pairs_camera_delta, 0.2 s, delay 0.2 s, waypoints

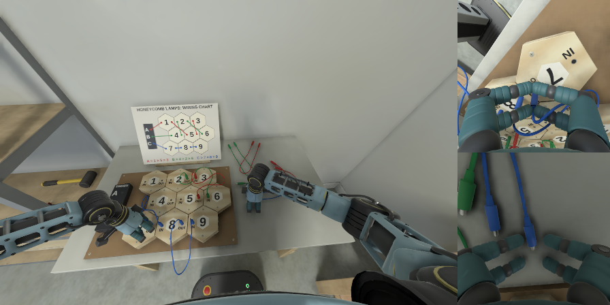R 105 229 709, -2 67 74, -3 74 -67, 24, tips 19 -20 109, 19 20 109, -19 20 109, -19 -20 109. L -308 278 569, 17 61 77, -77 -41 49, 0, tips 19 4 110, 19 -7 110, -19 -9 108, -19 8 107. Base. Head -5 48. Camera 673, 0 -67 -74

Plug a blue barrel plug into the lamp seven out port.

R: position x=+1 y=+2 z=+2 rotation rx=-0.1 ry=-0.3 rz=+0.1 grip=+2 thumb thumb_x=+0 thumb_y=-1 thumb_z=+1 index index_x=+0 index_y=+1 index_z=+2 middle middle_x=+0 middle_y=+0 middle_z=+0 ring ring_x=+0 ring_y=+0 ring_z=-1 | L: position x=+0 y=+11 z=+11 rotation rx=-0.3 ry=+0.0 rz=+0.0 thumb thumb_x=+0 thumb_y=-6 thumb_z=-5 index index_x=+0 index_y=+9 index_z=-7 middle middle_x=+0 middle_y=+7 middle_z=-4 ring ring_x=+0 ring_y=-5 ring_z=-3 | base forward=+1 left=+0 turn_left=+0.0
